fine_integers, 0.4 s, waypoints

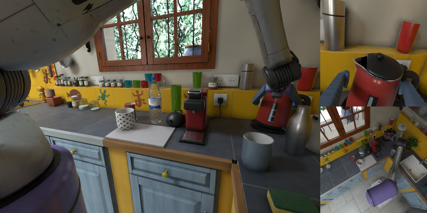R 897 -682 160, 84 -27 -46, -29 -96 5, 154. Camera -69 -372 404, 89 35 -29, 36 -93 -5
89669,-68163,15983,25154,-3308,15106,15381

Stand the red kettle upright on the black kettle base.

89711,-67519,16019,25142,-3312,15101,15373
